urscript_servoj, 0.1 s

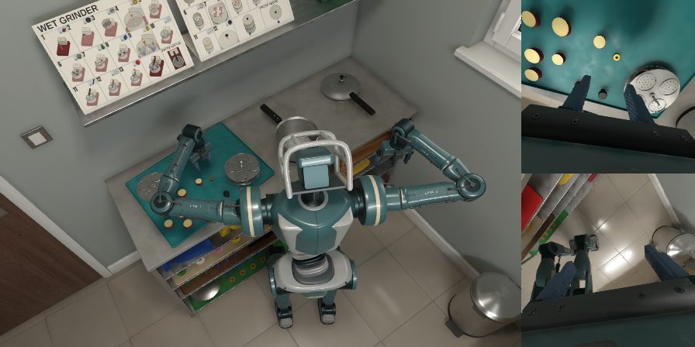R joints 35 103 -16 132 -69 97 -143, 275 -367 194, 0 0 -100, 0 -100 0, 110. L joints 94 83 -79 109 96 -104 68, 376 420 168, 0 -1 -100, 67 -75 1, 54. Torso joints 359. Base. Camera -614 140 1498, 57 2 -82, -7 -100 -7
servoj([0.6174, 1.8034, -0.2872, 2.3001, -1.1988, 1.6912, -2.4923]) # right
rq_move(0) # right
servoj([1.6446, 1.4446, -1.3818, 1.8942, 1.6771, -1.8145, 1.1948]) # left
rq_move(129) # left
set_torso([0.359])
set_base([0.000, 0.000, 0.0000])

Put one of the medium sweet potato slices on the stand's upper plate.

servoj([0.6166, 1.8030, -0.2862, 2.3004, -1.1994, 1.6920, -2.4916]) # right
servoj([1.5745, 1.5541, -1.4121, 1.8664, 1.6266, -1.7277, 1.0478]) # left
set_base([0.000, 0.000, 0.0002])
